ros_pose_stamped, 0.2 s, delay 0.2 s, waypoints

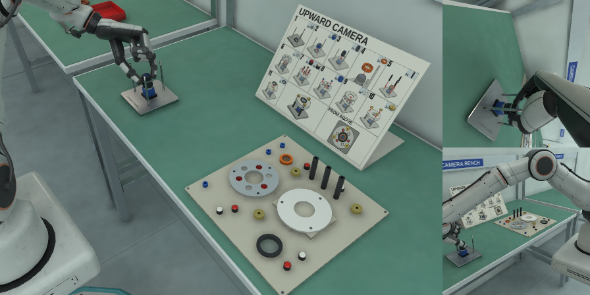R 593 361 77, -3 -65 -76, 99 -11 5, 13, tips 20 43 176, 21 91 177, 10 64 89, -15 61 79, -31 60 72. Camera 101 -565 720, 48 56 -68, 76 -65 0
pose: {position: {x: 0.5930, y: 0.3608, z: 0.0771}, orientation: {x: 0.706, y: 0.619, z: -0.240, w: 0.246}}
gripper: {position: 0.0133}
thumb: {thumb_x: 0.0202, thumb_y: 0.0430, thumb_z: 0.1759}
index: {index_x: 0.0215, index_y: 0.0910, index_z: 0.1775}
middle: {middle_x: 0.0096, middle_y: 0.0642, middle_z: 0.0888}
ring: {ring_x: -0.0147, ring_y: 0.0608, ring_z: 0.0793}
little: {little_x: -0.0313, little_y: 0.0596, little_z: 0.0721}

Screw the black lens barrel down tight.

pose: {position: {x: 0.5862, y: 0.3589, z: 0.0771}, orientation: {x: 0.457, y: 0.821, z: -0.140, w: 0.314}}
gripper: {position: 0.0179}
thumb: {thumb_x: 0.0200, thumb_y: 0.0399, thumb_z: 0.1758}
index: {index_x: 0.0215, index_y: 0.0937, index_z: 0.1776}
middle: {middle_x: 0.0096, middle_y: 0.0643, middle_z: 0.0887}
ring: {ring_x: -0.0151, ring_y: 0.0613, ring_z: 0.0790}
little: {little_x: -0.0303, little_y: 0.0589, little_z: 0.0729}
